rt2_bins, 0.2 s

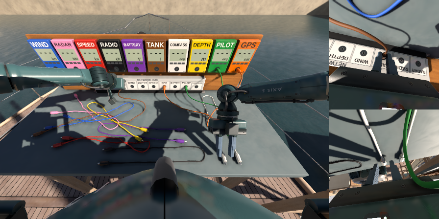R 294 -215 27, -65 1 -76, -2 -100 0, 31. L 642 241 60, 69 0 -72, 1 100 1, 13. Base. Head 0 46. Camera 108 0 440, 70 0 -72, 0 -100 0

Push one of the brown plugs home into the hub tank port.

0 128 128 122 128 138 128 183 123 128 126 128 128 128 255 128 128 128 128 128
